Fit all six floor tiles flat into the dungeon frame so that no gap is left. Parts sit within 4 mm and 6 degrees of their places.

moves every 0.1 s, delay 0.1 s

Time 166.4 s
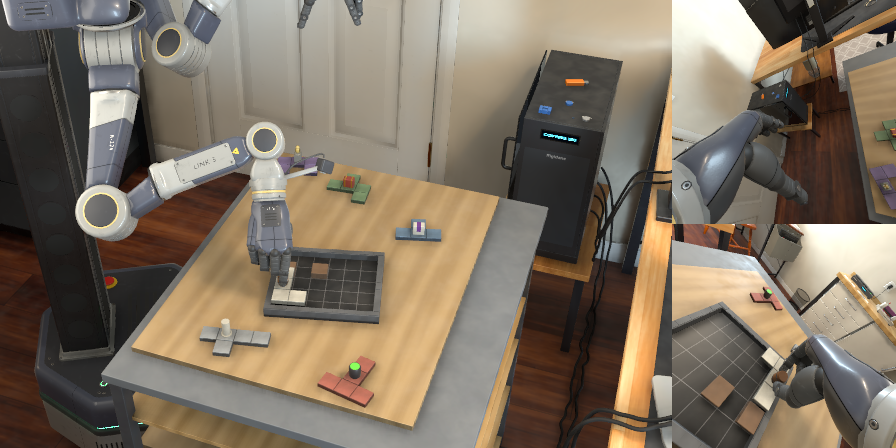C538 R475767554501600497508497400006t515532624i516562625m507545563r490543556l478542551e399739563 L496709688500600500401500484096t515512623i521394624m504394625r487393622l472396602e421711661

R499504501
R499504501
R499503501
R498503500
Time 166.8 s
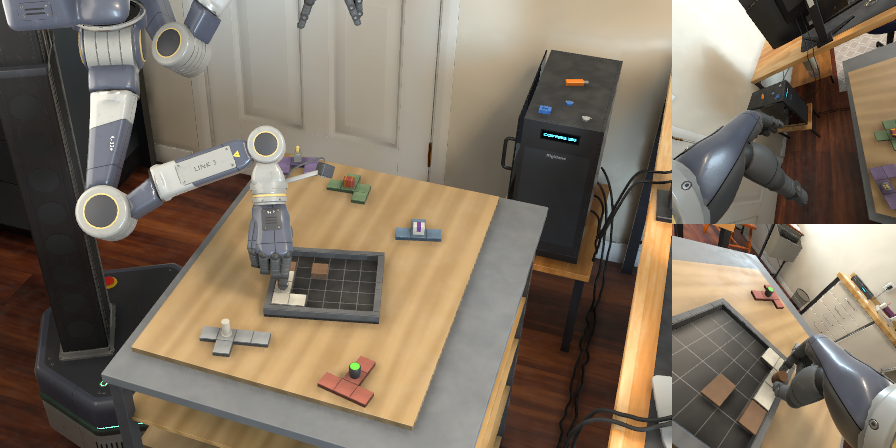C538 R475769554500600497508497400006t515532624i516562625m507545563r490543556l478542551e399739564 L496709688500600500401500484096t515512623i521394624m504394625r487393622l472396602e421711661

R498502500
R498501501
R499502501
R499502501
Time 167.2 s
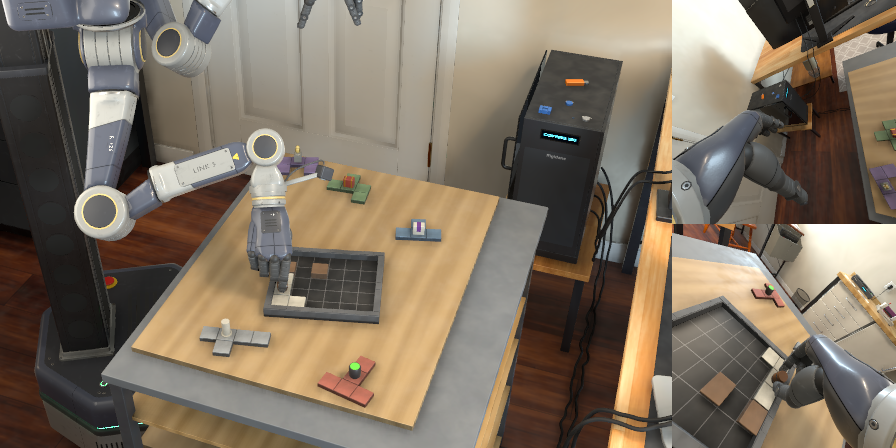C538 R474770554500600497508497400006t515532624i516562625m507545563r490543556l478542551e398740565 L496709688500600500401500484096t515512623i521394624m504394625r487393622l472396602e421711661

R499501500
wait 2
R499501501t500503499i500496499
Rt500501500i500500501
R499501501t500499500i500502500
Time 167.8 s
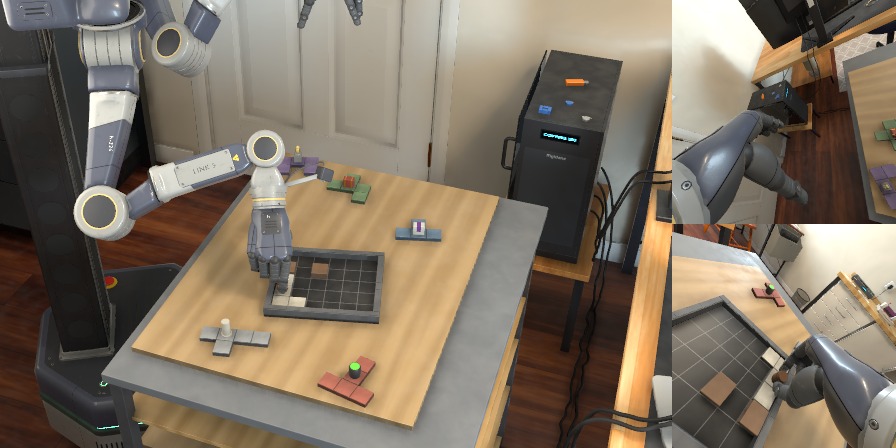C538 R474771554501600496508496400006t515532624i515562625m507545563r490543556l478542551e398740565 L496709689500600500401500484096t515512623i521394624m504394625r487393622l472396602e421711661

R499499501t500497500i500503500
R499489500t500496500i500503499
R498477499500501500500t500492500i500508500m500500502r500499502l500499501e507492491
R494473495500507500500t500492500m500500504r500498504l500499504e510491491
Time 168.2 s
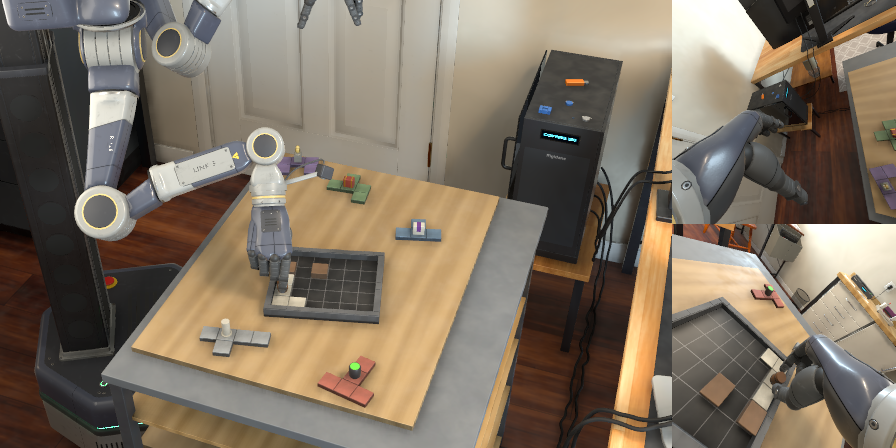C538 R474768554500600497507497400012t515528624i515566625m507545563r490543556l478541551e398740565 L496709688500600500401500484096t515512623i521394624m504394625r487393622l472396602e421711661

R490474489500514500500i500506500m500498508r500499503l500499503e510488489
R488484486500517500500m500498508r500499506l501499505e506465471
R486494485501517500500m500500506l500500503e501454464
R485499485501518500500m500500503r500499505l500500503e499459472
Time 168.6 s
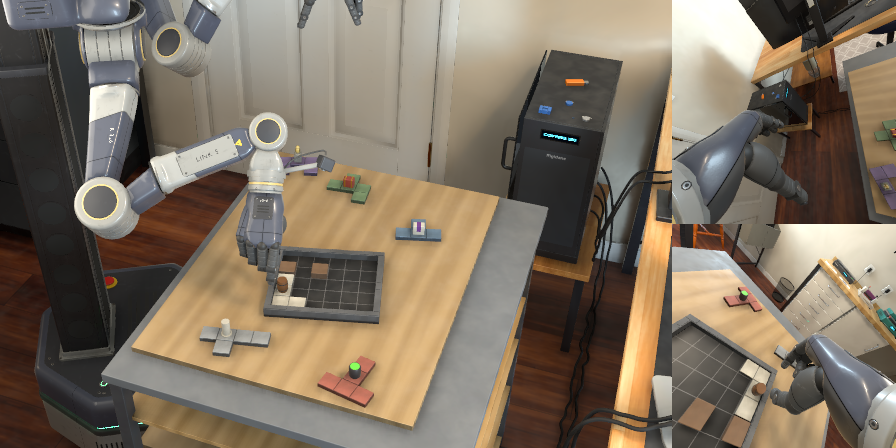C538 R470760549500600497487497401021t515522624i515573625m507543572r490541562l478540556e402731557 L496709689500600500401500484096t515512623i521394624m504394625r487393622l472396602e421711661

R485499485501518500500l500500502e501466481
R482498480501524500500m500500501e500464483
R477498474501531500500l501499502e499464485
R476499472501533500500e498471489
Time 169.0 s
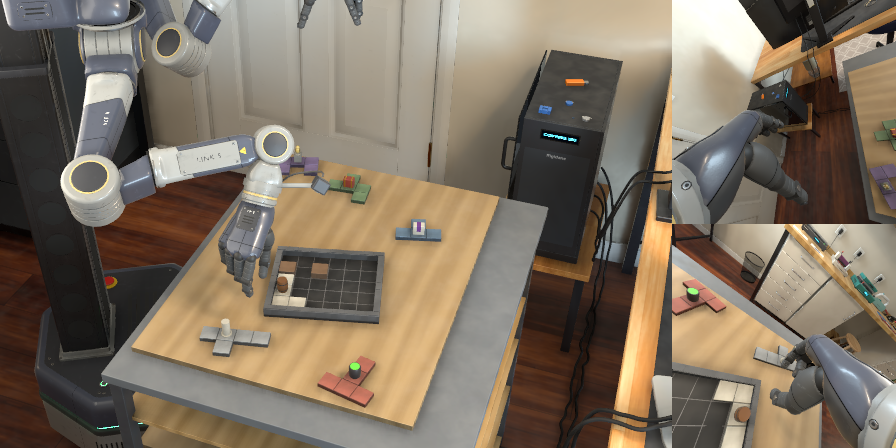C538 R463760541499600498455498411022t515521624i515573625m507543574r490540565l478540559e401714547 L496709689500600500401500484096t515512623i521394624m504394625r487393622l472396602e421711661

R477500474501531499500e497479493
R480502478500526499500e496480494
R483504482500521500500e499481495
R489507489501514500500e501486497
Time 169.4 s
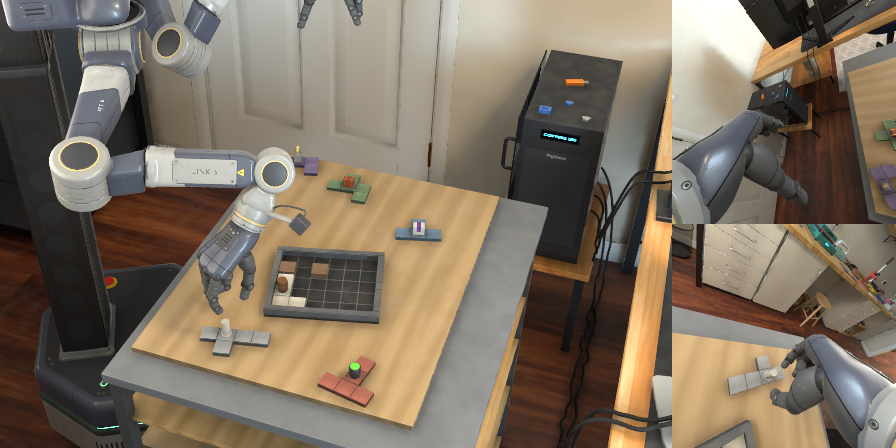C538 R453761530500600499421499438022t515521624i515573625m507544574r490540566l479539560e399704543 L496709688500600500401500484096t515512623i521394624m504394625r487393622l472396602e422711661

R494511495500507500500e503490498
R497508499500503500500e503495499
R499502500
hold
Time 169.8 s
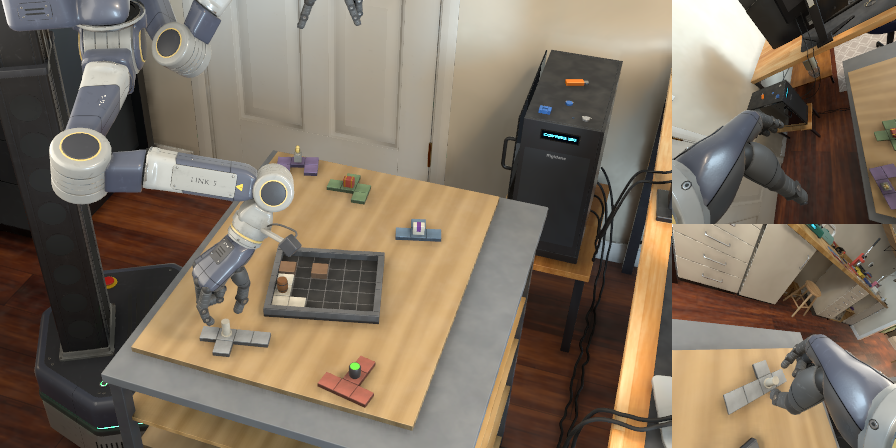C538 R451765528500600500415500447022t515521624i515573625m507544574r490540566l479539560e399699542 L496709688500600500401500484096t515512623i521394624m504394625r487393622l472396602e422711661

hold
R499504501t500502500i500497500
R499510502t500504500i500496500e503500500
R499512501i500496500e504496499
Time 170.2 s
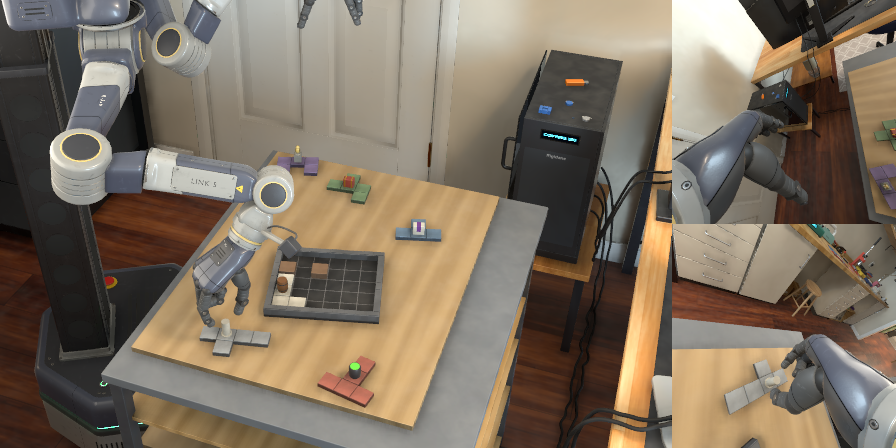C538 R451766528500600500415500447020t515522624i515572625m507544574r490540566l479539560e399699542 L496709688500600500401500484096t515512623i521394624m504394625r487393622l472396602e422711661

R499511501t500503500i500495500e504496499
R499509501t500503500i500495500e504498500
R499507501i500495500e504497500
Rt500503500i500495500e503494499
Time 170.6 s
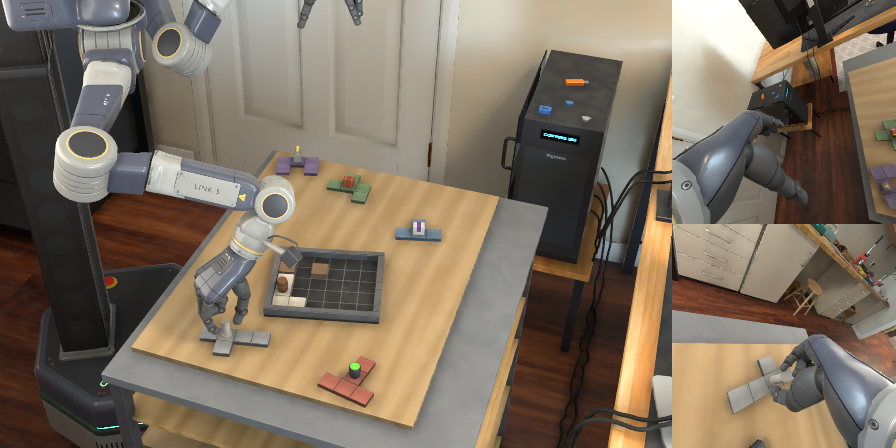C538 R451771528500600500415500447014t515526624i516566625m507544574r490540566l479539560e401698542 L496709688500600500401500484096t515512623i521394624m504394625r487393622l472396602e422711661

R499501500t500503500i500495500
Rt500503500i500495500
Rt500503500i500495500
Rt500503500i501495500
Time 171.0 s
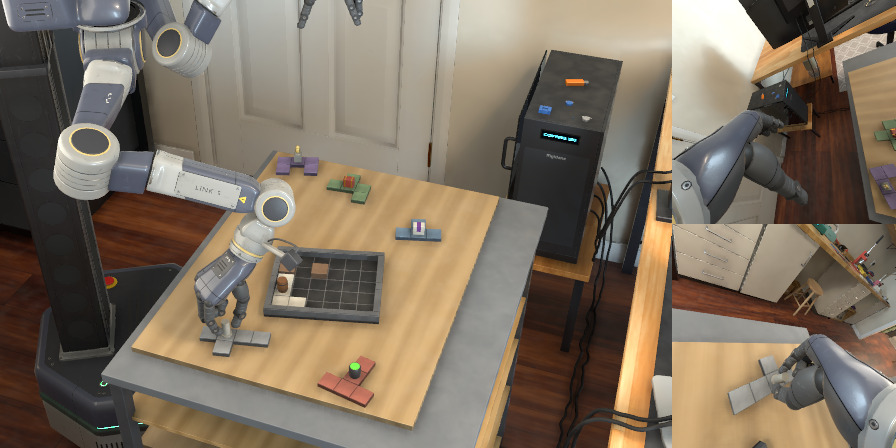C538 R451772528500600500415500447007t515529624i516560626m507544574r490540566l479539560e402697542 L496709688500600500401500484096t515512623i521394624m504394625r487393622l472396602e422711661

Rt500504500i501494500
Rt500504500
Rt500502499i500496498
R499497501t500507498i501492497m500500498r500500498l500500498e502496500
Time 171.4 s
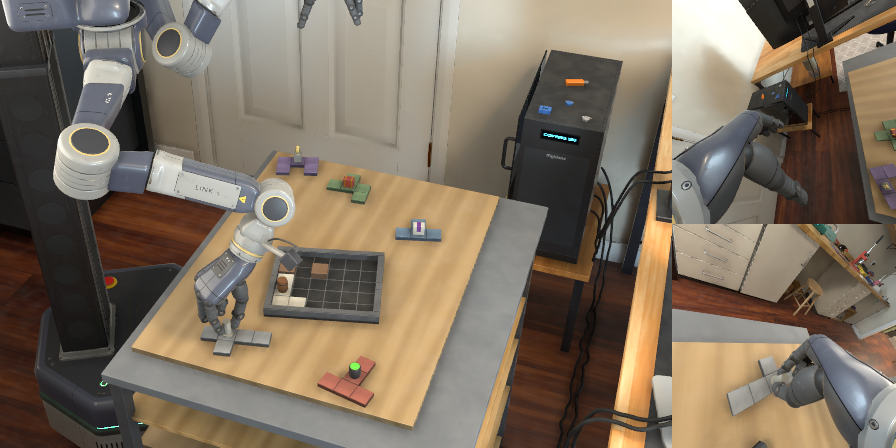C538 R451772528500600500415500447004t515531625i516557626m507544574r490540566l479539560e402697542 L496709688500600500401500484096t515512623i521394624m504394625r487393622l472396602e422711661

R500489501500498499500t501510497i502489496m500500497r500500497e501483498
R502480502499495499500i502491496m500500497l501500497e503473497
R506474504499487500500i502491497m500500497r500500497
R512473505500478500500t501509498i501492497m500500497r500500497l501501497
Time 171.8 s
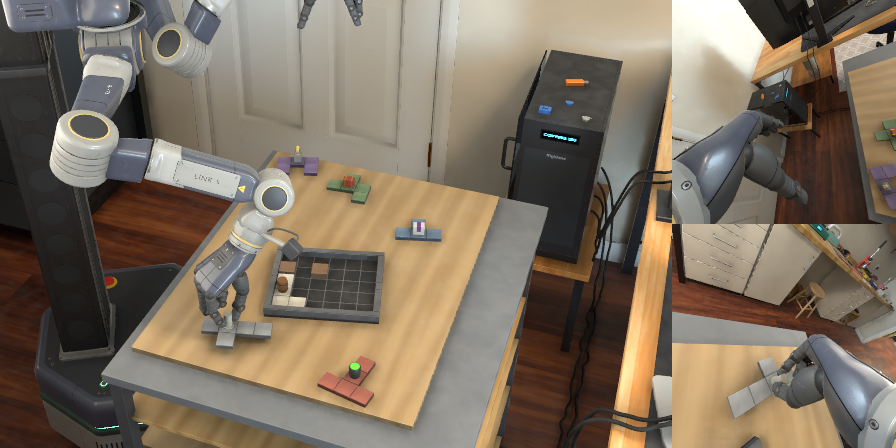C538 R452766528500600499419500442003t515532624i517555625m507544571r491540563l479539557e402690541 L496709688500600500401500484096t515512623i521394624m504394625r487393622l472396602e422711661

R516479506500470500500m500500497
R518486507500465500500t501508498m500500497r500500497l500500498e496481500
R519492507500464500500m500500497l500500498e497483501
R519495507499464499500m500500497r499501497l500500498e493487501
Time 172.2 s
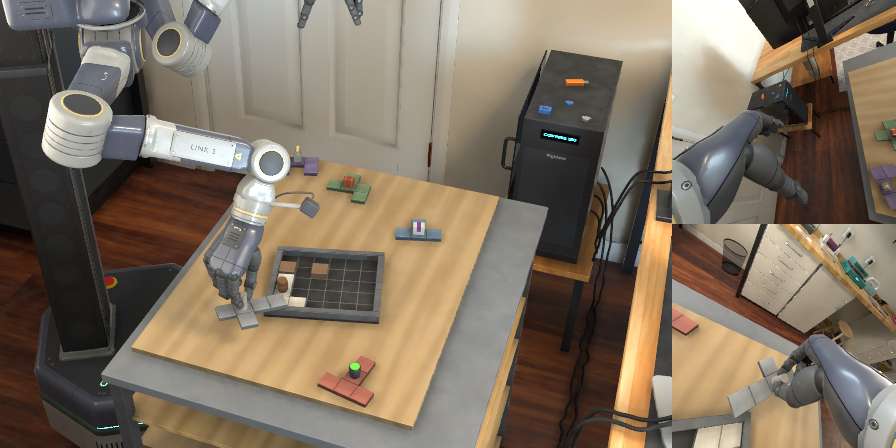C538 R460758530500600500454500411003t515532624i516556625m507544567r491540560l479540554e401681541 L496709688500600500401500484096t515512623i521394624m504394625r487393622l472396602e421711661

R519497508499464499500e491491501
R520497508500463499500i501492498m500501498l500501499e489491501
R519499507500463499500e485493501
R519499507500464498500r500502499l500501499e487494502
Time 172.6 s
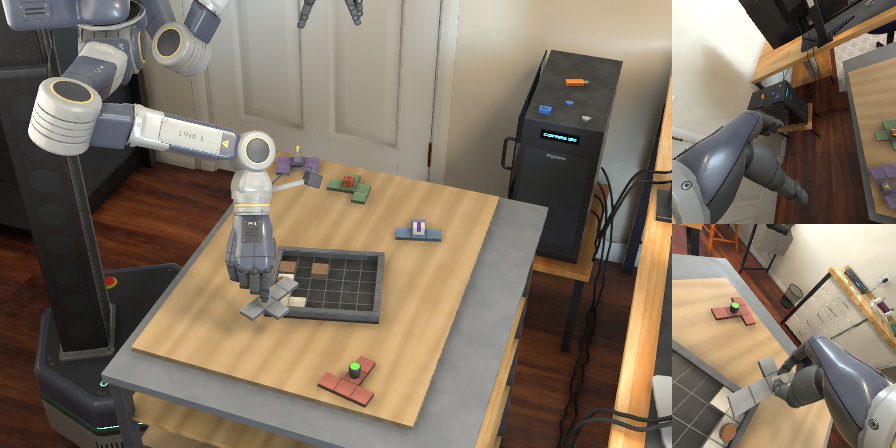C538 R469758533501600500508500400003t515532624i516556626m507544564r490541557l479540552e397676541 L496709688500600500401500484096t515512623i521394624m504394625r487393622l472396602e422711661

R519499507500464499500e488494502
R520498507500463499500e488494502
R520498507501464499500e492492502
R519499507501464499500e497491502
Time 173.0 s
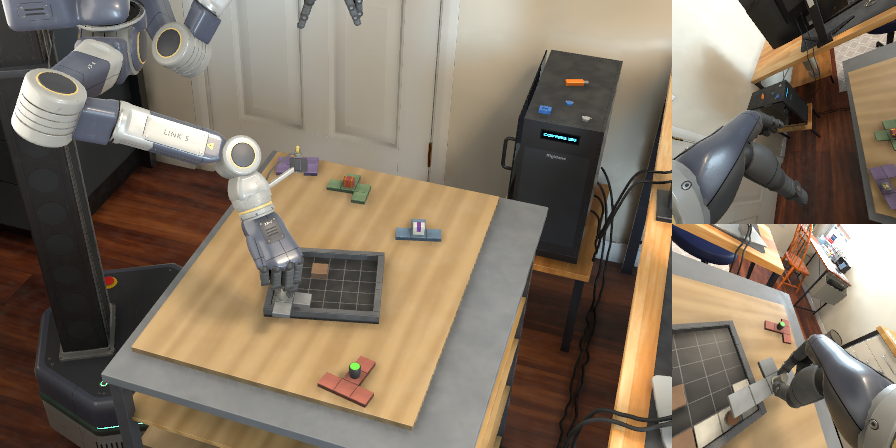C538 R479758536501600501560500420004t515532624i516556626m507545564r490542557l478541552e392673542 L496709688500600500401500484096t515512623i521394624m504394625r487393622l472396602e422711661

R518499506501466498500e503488502
R517499506501469498500
R515498505501472499500
R514498504500476499500
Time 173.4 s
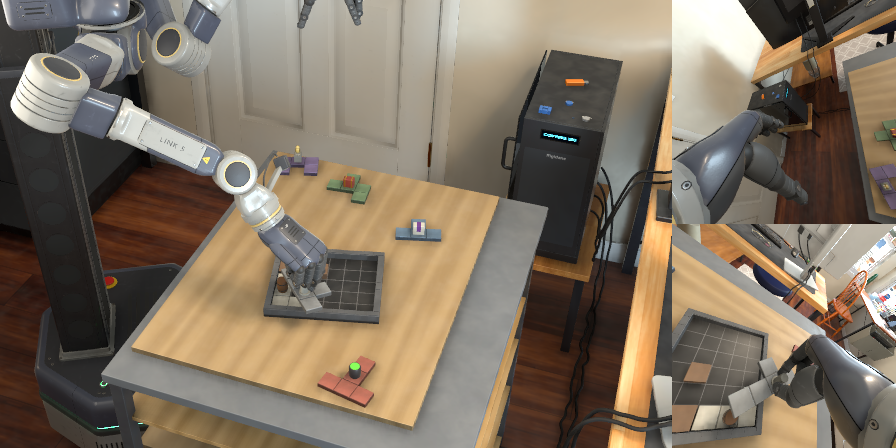C538 R486758539501600503591500459004t515532624i516556626m507545564r490542557l478541552e393667543 L496709688500600500401500484096t515512623i521394624m504394625r487393622l472396602e421711661

R513498503500478499500
R513500504500476499500
R515501505500471499500e495561493
R517502506500468500500e509558497
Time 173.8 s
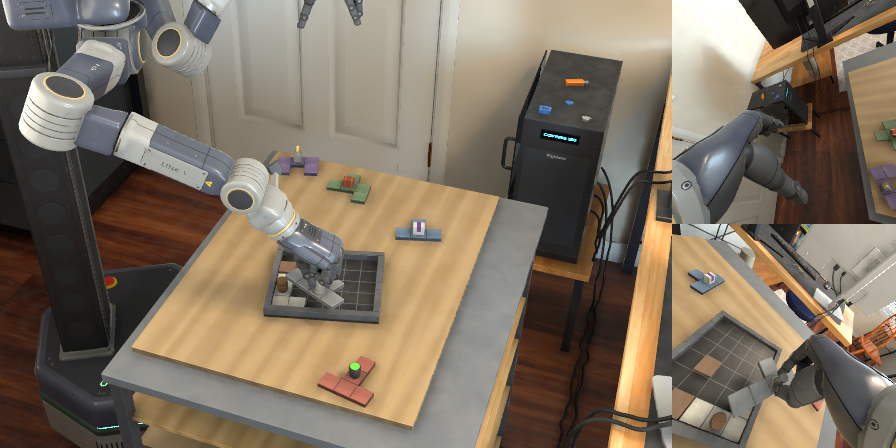C538 R493758541501600503600499494004t515532624i516556626m507545564r490542557l478541552e395674542 L496709688500600500401500484096t515512623i521394624m504394625r487393622l472396602e421711661

R517504507500467500500e522544501
R517505508500468499500e530532503
R514508507500473499500e533521504
R510510505500478500500
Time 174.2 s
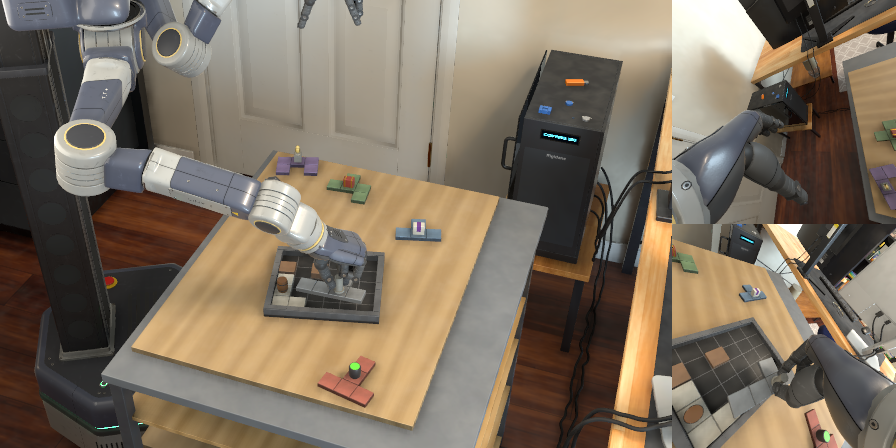C538 R501761543499600505591499540004t515532624i516556626m507545564r490542557l478541552e402695541 L496709688500600500401500484096t515512623i521394624m504394625r487393622l472396602e422711661

R506512503500486500500
R503512501500492500500
R500507501
hold
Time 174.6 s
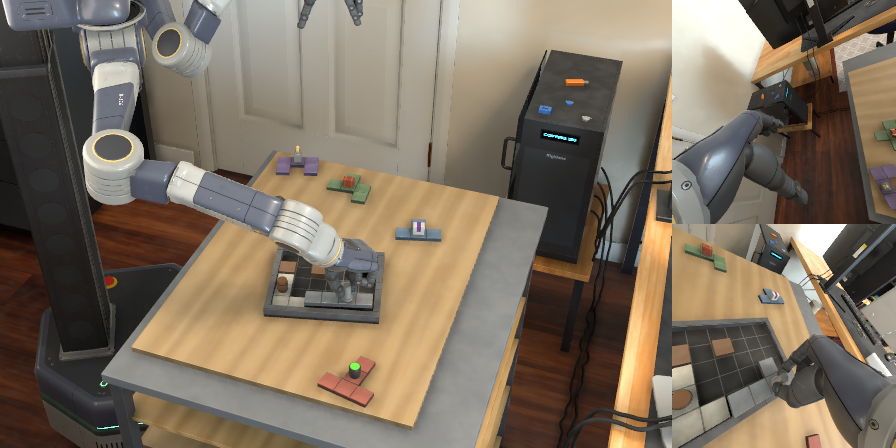C538 R504766544498600505582499557004t515532624i516556626m507545564r490542557l478541552e412700543 L496709688500600500401500484096t515512623i521394624m504394625r487393622l472396602e421711661

hold
hold
hold
R500499501
R500499501501501501500
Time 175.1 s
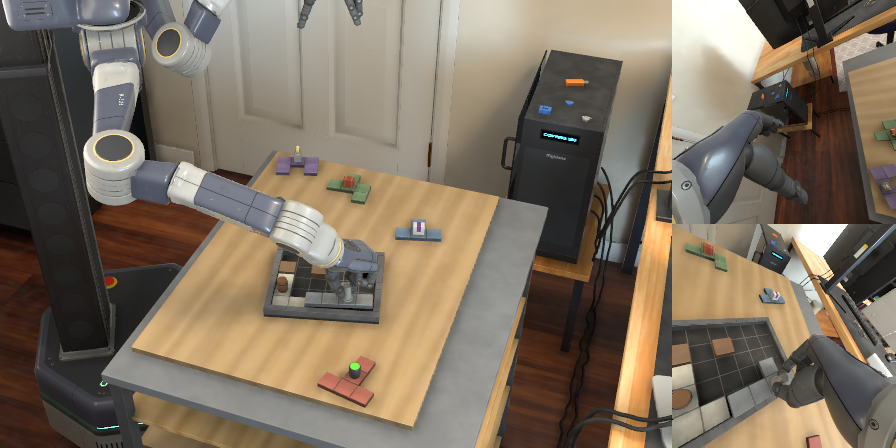C538 R504766544498600505582499557004t515532624i516556626m507545564r490542557l478541552e412701543 L496709688500600500401500484096t515512623i521394624m504394625r487393622l472396602e421711661

R500498502501502502500
hold
R499500502
R499501501
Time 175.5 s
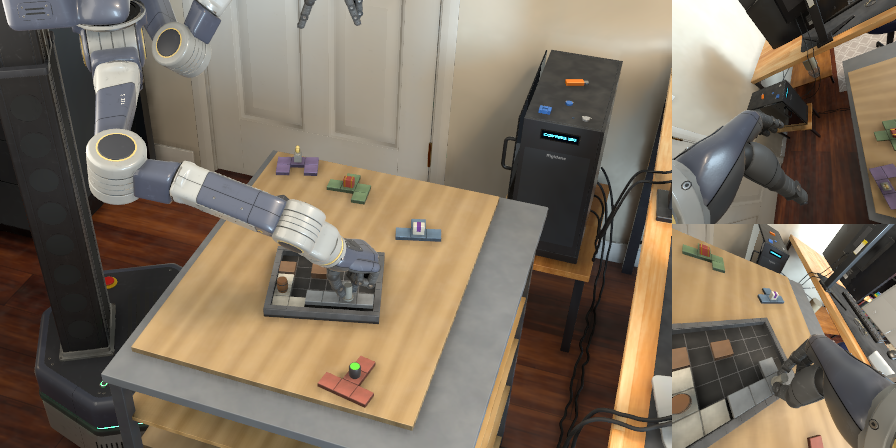C538 R504766545496600506583500556004t515532624i516556626m507545564r490542557l478541552e413700543 L496709688500600500401500484096t515512623i521394624m504394625r487393622l472396602e421711661

R499503501
R499504501
R499504501
R499503500
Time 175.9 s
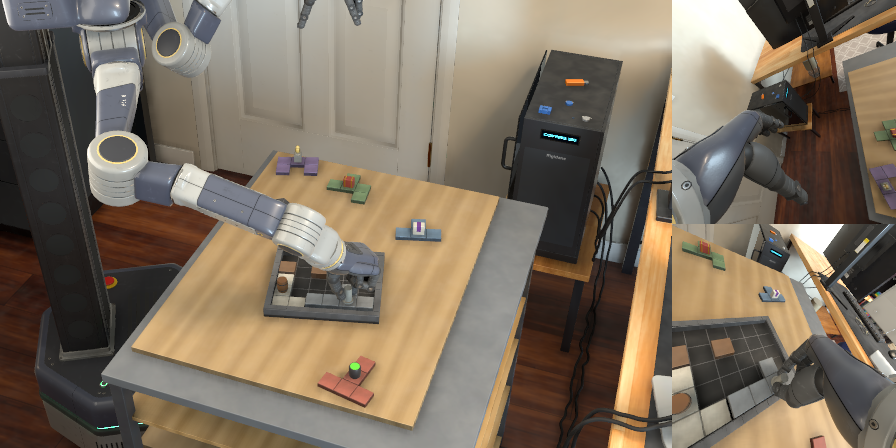C538 R504768545496600506583500556004t515532624i516556626m507545564r490542557l478541552e413701544 L496709688500600500401500484096t515512623i521394624m504394625r487393622l472396602e421711661

R499502499500500500500
R500501499
R500501500
R499502501
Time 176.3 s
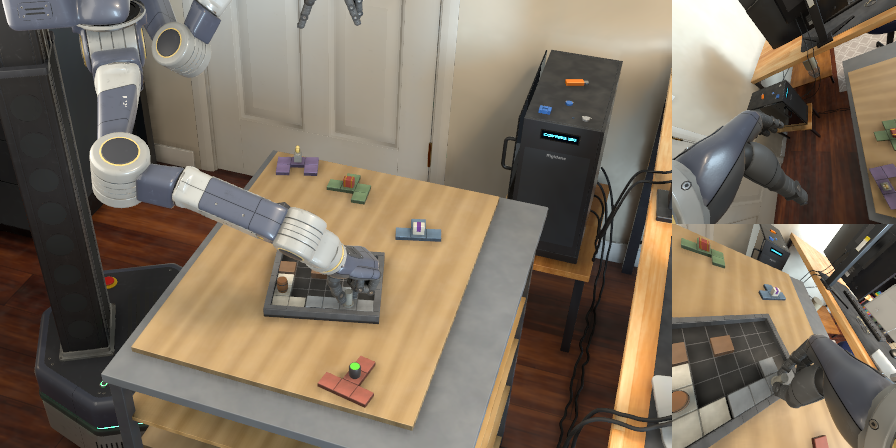C538 R504770544496600506583500556004t515532624i516556626m507545564r490542557l478541552e414702544 L496709688500600500401500484096t515512623i521394624m504394625r487393622l472396602e421711661

R499502501
R499502501
hold
hold
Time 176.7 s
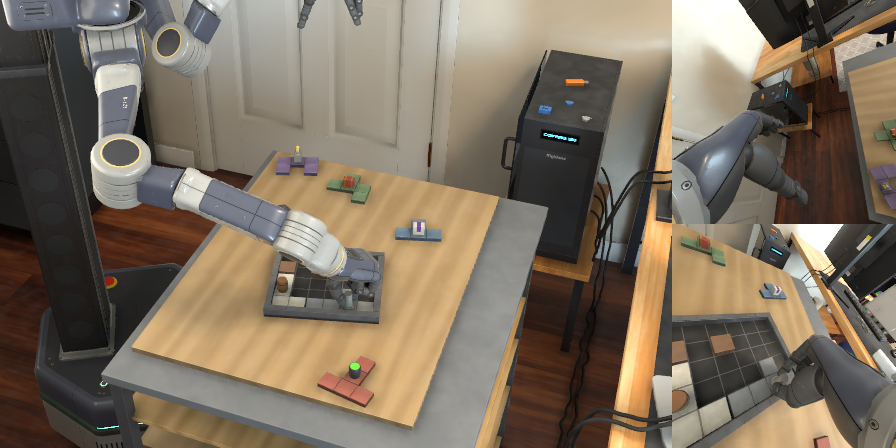C538 R504771544496600506583500556004t515532624i516556626m507545564r490542557l478541552e414703544 L496709688500600500401500484096t515512623i521394624m504394625r487393622l472396602e421711661

Rt501506498i501495498
R499501500t500502500i500498500
Rt500499500i500501500
R499499500500501500500t500498500i500502500
R499490499500504500500t500497500i500503500e498491497
R499481496500508500500t500496500i499505500m500500501
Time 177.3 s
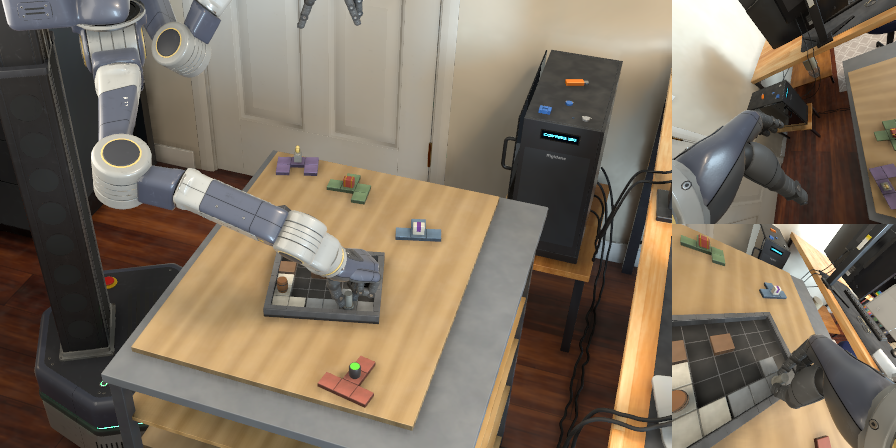C538 R504771544496600506583500556006t515530624i516557626m507545564r490542557l478541552e414703544 L496709689500600500401500484096t515512623i521394624m504394625r487393622l472396602e421711661

R499480492500515500500t500488500i499515499m500498504r500499504l500499504
R499485487499523499500t500489500i499516499m500499503l500499503
R499489483499530499500t500494500m500498505r500497504e482482495
R499492480499534500500i500505500m499500506r500499505l501498503e489475495
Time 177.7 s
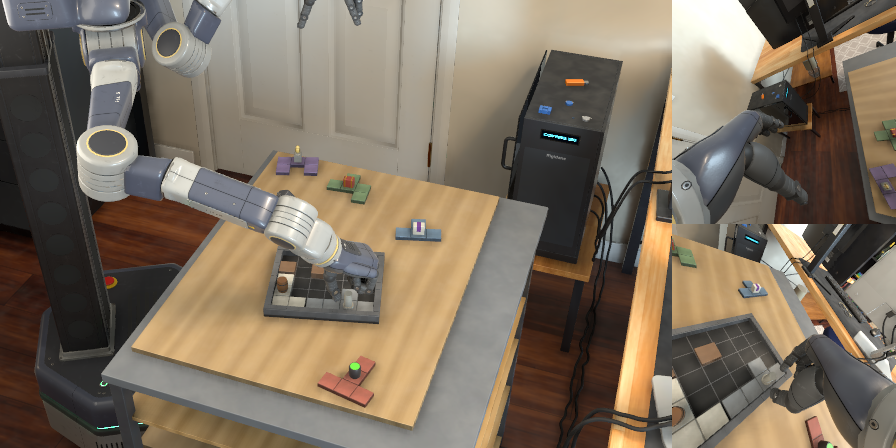C538 R505764540498600506594500535022t515520624i515570625m507543567r490541560l478540554e408697542 L496709689500600500401500484096t515512623i521394624m504394625r487393622l472396602e421711661

R500495480499536500500m499500506e495470497
R500497481499535500500r500501503l501499503e505462500
R500498482499533500500r500500502e517455503
R500499483499531500500r500500502l500500501e526455508
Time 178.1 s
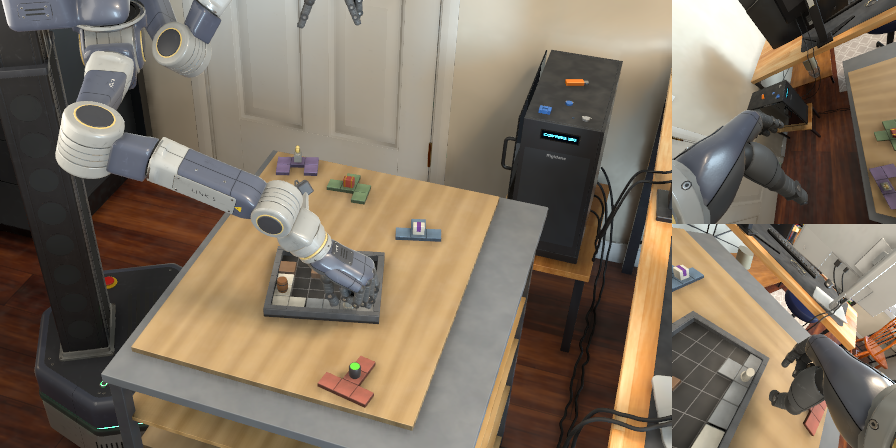C538 R505762531500600505599500483025t515519624i515575625m506543573r490540564l479538557e406683541 L496709688500600500401500484096t515512623i521394624m504394625r487393622l472396602e422711661

R500498484499530500500l500500501e527465510
R500498484500530500500e519488506
R501498483500531500500l500501501e513505502
R500499481499534500500e516510502
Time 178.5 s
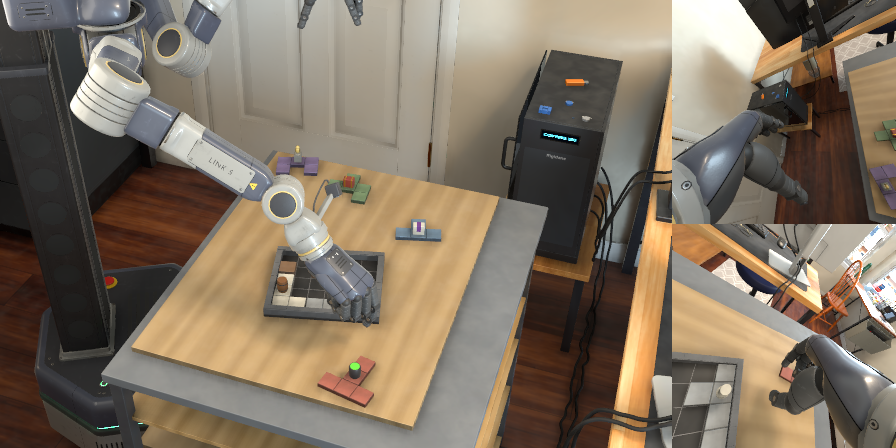C538 R505762523502600503581501442025t515519624i515575625m506543574r490540566l479538559e415670544 L496709689500600500401500484096t515512623i521394624m504394625r487393622l472396602e422711661

R500499480499536501500
R501499480499536501500
R501500481499536501500
R500501482499534501500
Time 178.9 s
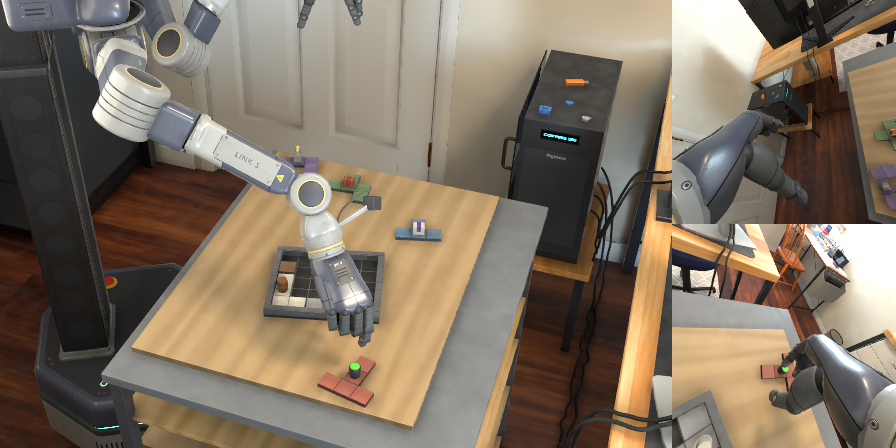C538 R506762514502600501541500409025t515519624i515575625m506543574r490540566l479539560e424673545 L496709688500600500401500484096t515512623i521394624m504394625r487393622l472396602e422711661

R500501483500530501500e526520510
R499502486500525501500e524521510
R499503489500520501500
R499504493500514500500
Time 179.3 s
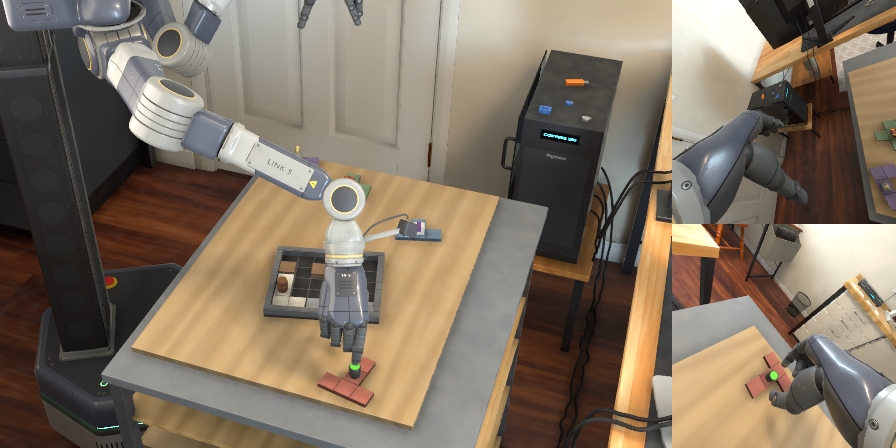C538 R506763506501600500496500400025t515519624i515575625m506543574r490540566l479539560e435681549 L496709688500600500401500484096t515512623i521394624m504394625r487393622l472396602e422711661

R499505496500509500500
R499502498499505500500
hold
hold
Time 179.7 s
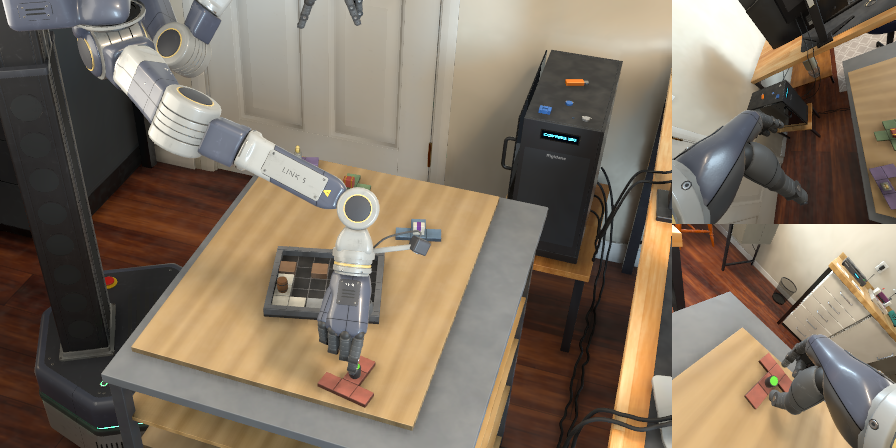C538 R506765504501600500481500402025t515519624i515575625m506543574r490540566l479539560e440685552 L496709688500600500401500484096t515512623i521394624m504394625r487393622l472396602e421711661

R498505502t500502500i500498500
R498510502t500505500i500495500
R499513501501500501500t500505500
R499512501t500505500i500495500
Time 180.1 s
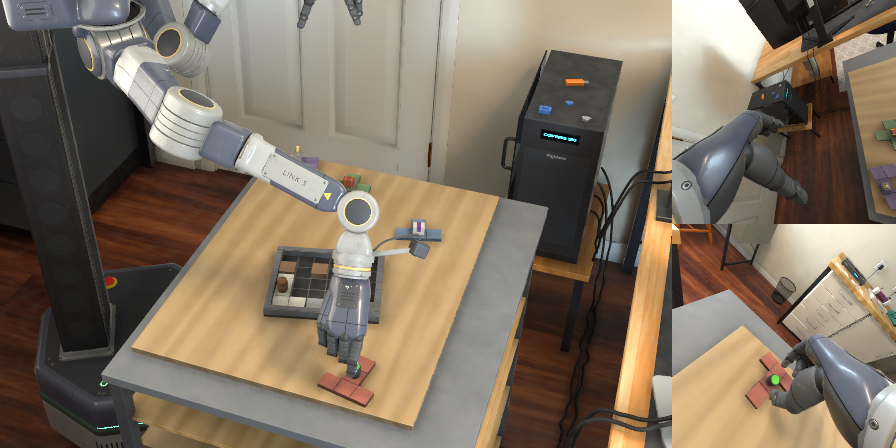C538 R506767504500600500481500402024t515520624i515574625m506543574r490540566l479539560e440687552 L496709689500600500401500484096t515512623i521394624m504394625r487393622l472396602e421711661

R499509502t500504500i500495500
R499505501t500504500i500495500
R499503500t500504500i500495500
Rt500505500i500495500
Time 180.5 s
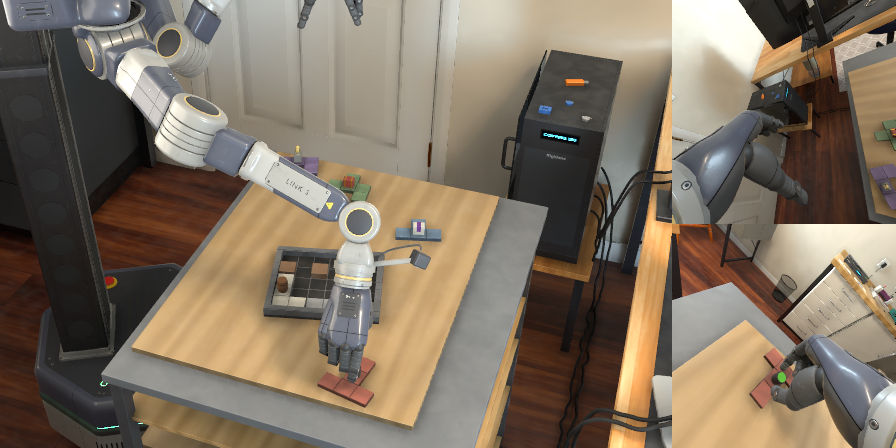C538 R506772504499600501481501402014t515526625i516568626m506543574r490540566l479539560e441690553 L496709688500600500401500484096t515512623i521394624m504394625r487393622l472396602e421711661

R499499501t500505500i500495500
Rt500504500i500495500
Rt500505500
Rt500503499i500495499
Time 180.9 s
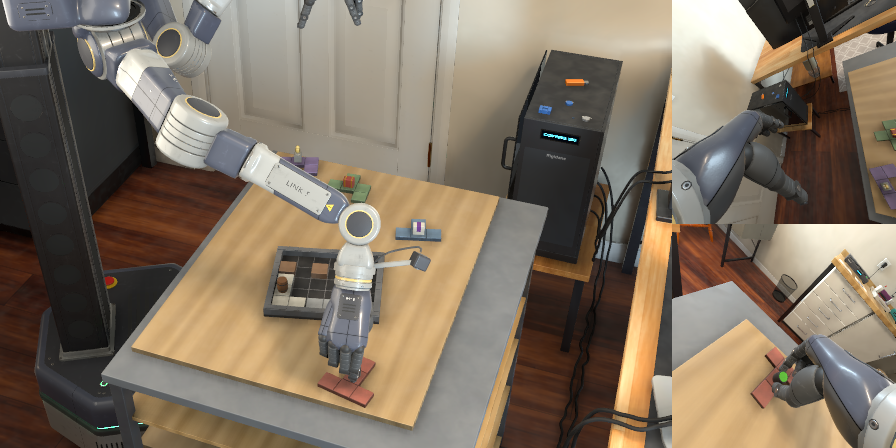C538 R506773504499600501481500402007t515531625i516563626m506543574r490540566l479539560e442691554 L496709688500600500401500484096t515512623i521394624m504394625r487393622l472396602e421711661

Rt500508497i501491497m500500498r500500498l500500498
Rt501513495i502486495m501500497r500500497
R498497501t501512496i502488496l501500497
R498489502500498500500m500500497r500500497
R498479503499496499500t501511497i502490497m500500497r500500497l501501498
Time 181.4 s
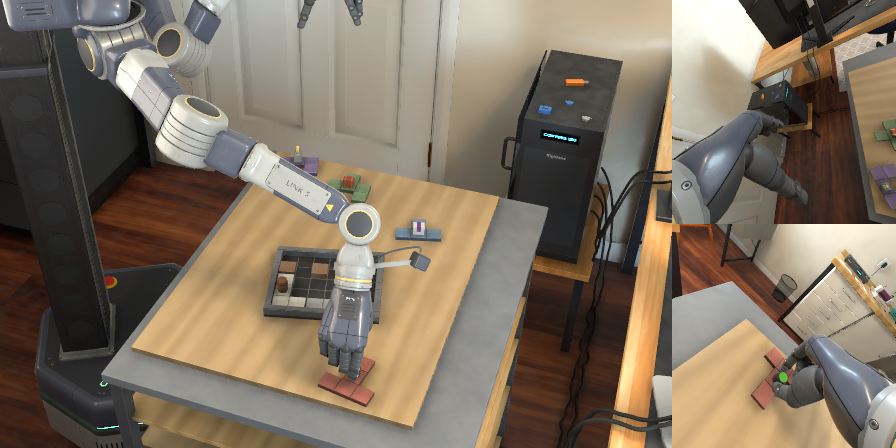C538 R506773504499600501481501402005t515532624i515561625m507543571r490540564l479539557e441690553 L496709688500600500401500484096t515512623i521394624m504394625r487393622l472396602e421711661

R496473508500488499500t500510497i501491497m500500497r500500497l501500498e483474489 Le500500500
R494473514500479500500t501509498m500500497r500500497l500500498
R491478518500471501500m500500497r500500497l500500498
R491485522500466500500i501492498m500500497l500500498
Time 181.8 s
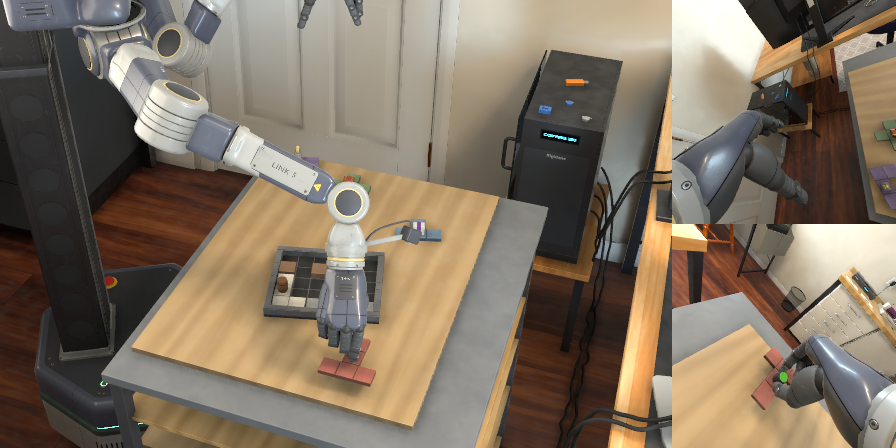C538 R505763507500600500499500400006t515532624i515561625m507544568r490540560l479540555e433680549 L496709688500600500401500484096t515512623i521394624m504394625r487393622l472396602e421711661

R491491523500465500500m500500497r500501498l500501498e465482490
R491495523500465500500e467488492
R491497523500464500500m500501498l500501499e468493493
R491498523500464500500t501508498r499501499l500501499e471495495
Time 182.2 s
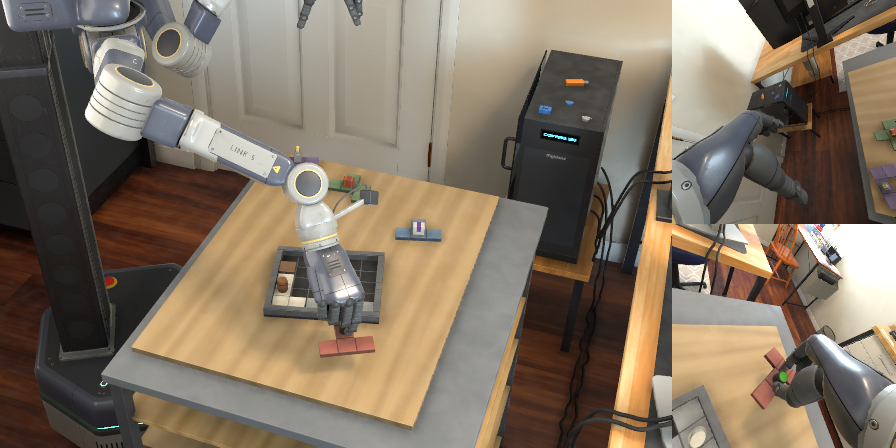C538 R501759516499600499549500413006t515532624i515562626m507544564r491541558l479541552e417672544 L496709688500600500401500484096t515512623i521394624m504394625r487393622l472396602e422711661

R491499523501465500500e474500496
R491499523501465500500r499501499e474505496
R491499521500466499500e476511496
R492499520500468499500
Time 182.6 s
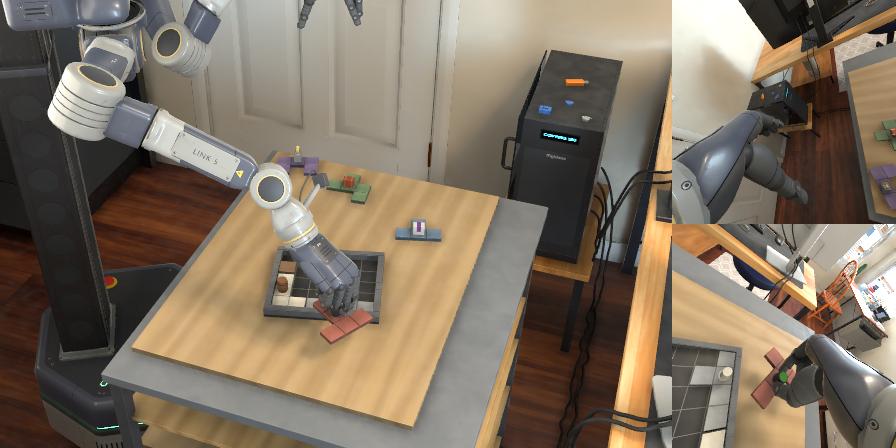C538 R498758526499600499587501451006t515532624i515562626m507545563r490542557l478542551e405671542 L496709688500600500401500484096t515512623i521394624m504394625r487393622l472396602e421711661

R492500520500468500500
R492499521500467500500
R491499522500465500500
R491499522500464500500e495533501
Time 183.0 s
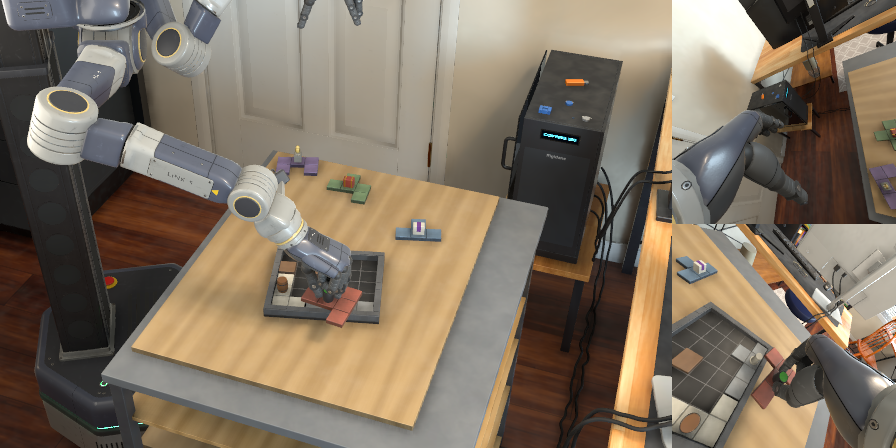C538 R495758535500600499600500498006t515532624i515562626m507545563r490542557l478542551e395682541 L496709688500600500401500484096t515512623i521394624m504394625r487393622l472396602e421711661

R491499522500464499500e504525501
R491499523500464499500e509519501
R491500523500464500500e514515501
R491500523500464500500e518511501
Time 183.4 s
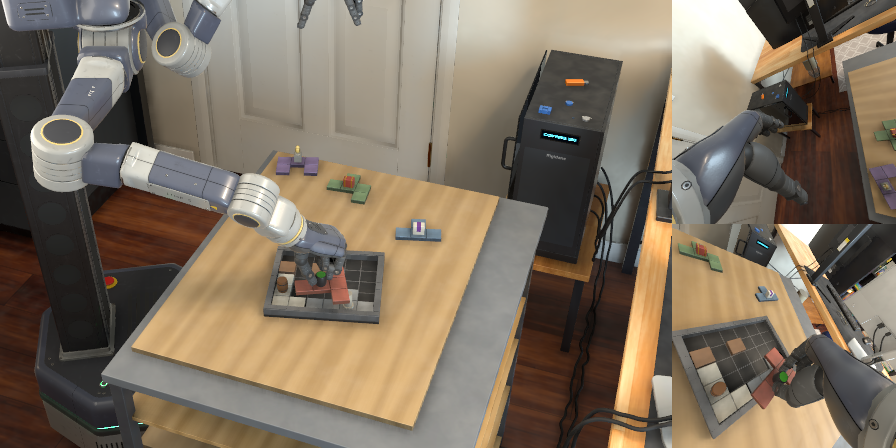C538 R492758544501600499590499544006t515532624i515562626m507545563r490542557l478542551e394693541 L496709688500600500401500484096t515512623i521394624m504394625r487393622l472396602e422711661

R491499523500464500500e521507501
R491499522500464500500e525503501
R491500522500464500500e526502502
R491499523500464500500e527501503
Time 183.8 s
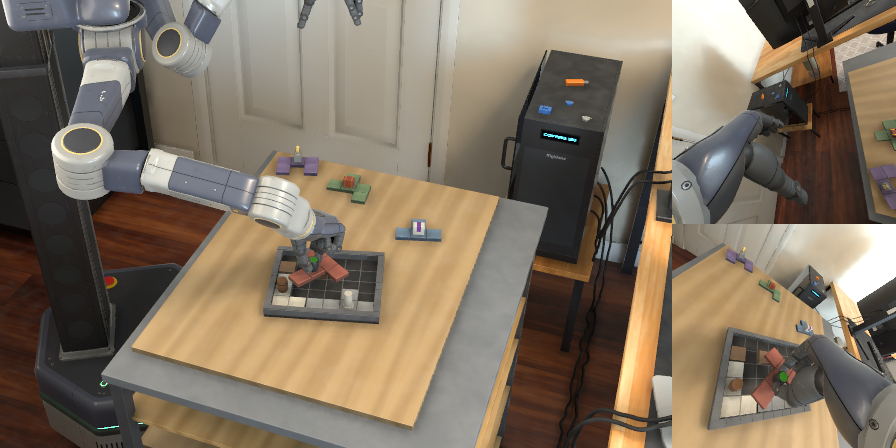C538 R488758555502600500548499588006t515532624i515562626m507545563r490542557l478542551e403697542 L496709688500600500401500484096t515512623i521394624m504394625r487393622l472396602e422711661

R492501522499466500500e529498503
R492503520500468500500e526498504
R493506517500472500500
R494511514500478500500
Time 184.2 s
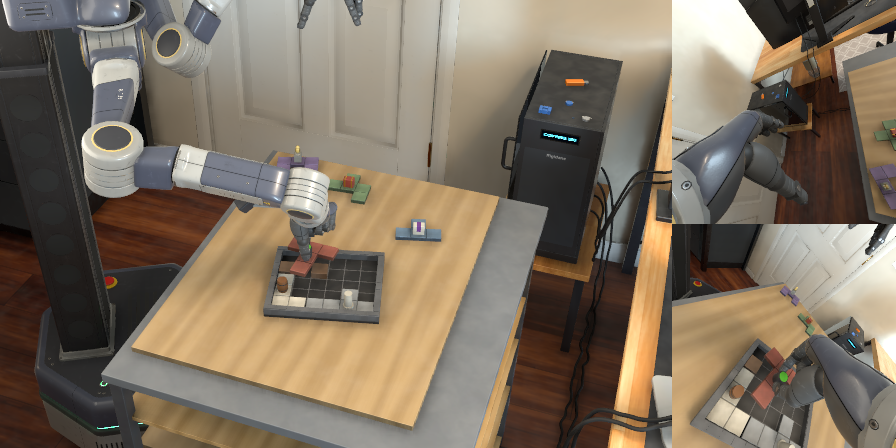C538 R485759564502600501498499600006t515532624i515562626m507545563r490542557l478542551e413696543 L496709688500600500401500484096t515512623i521394624m504394625r487393622l472396602e422711661

R495514510500486500500
R497515504
R499511501500499501500
hold
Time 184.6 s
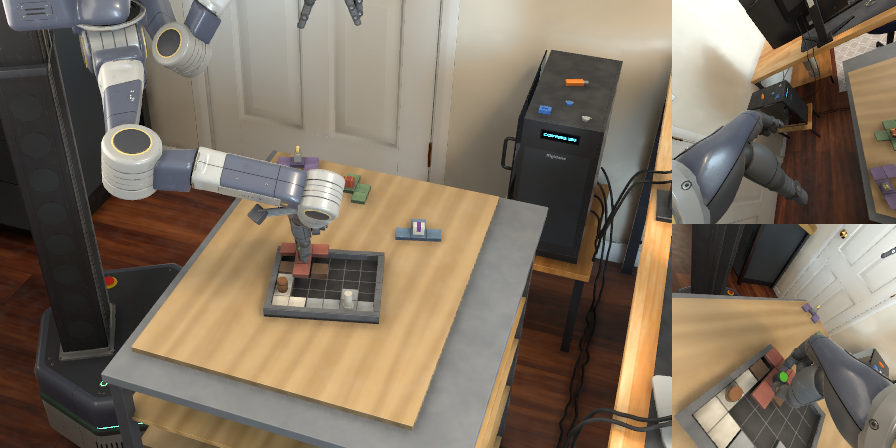C538 R483765568502600502475499597006t515532624i515562626m507545563r490542557l478542551e418699544 L496709688500600500401500484096t515512623i521394624m504394625r487393622l472396602e421711661

R499500501
hold
hold
R499499501500501499500
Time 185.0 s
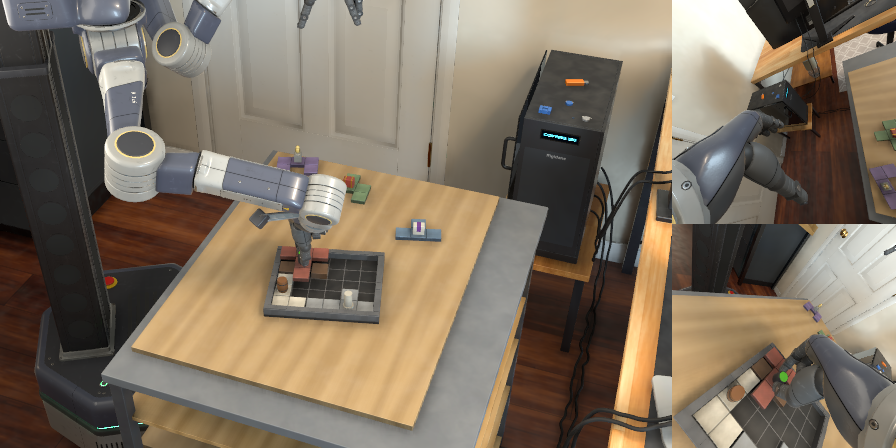C538 R483767568501600502475498597006t515532624i515562626m507545563r490542557l478542551e419700545 L496709688500600500401500484096t515512623i521394624m504394625r487393622l472396602e421711661

R499499502501503498500
R499499502501503499500
R499500501
R499502501
